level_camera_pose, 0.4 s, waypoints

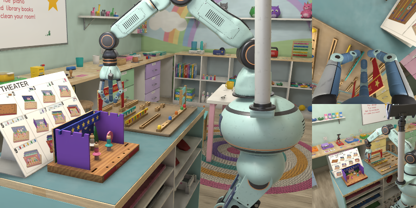R -188 334 1359, 2 100 -1, -93 2 36, 21, tips 0 -19 147, 15 9 146, -16 9 147. Base. Camera 476, 1 25 97, 100 -2 0
R453583590502600499407502536021t500500500i500500500m500500500 B500500500

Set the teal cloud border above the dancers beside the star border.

R461593628501600500407501536021t500499500m501500500
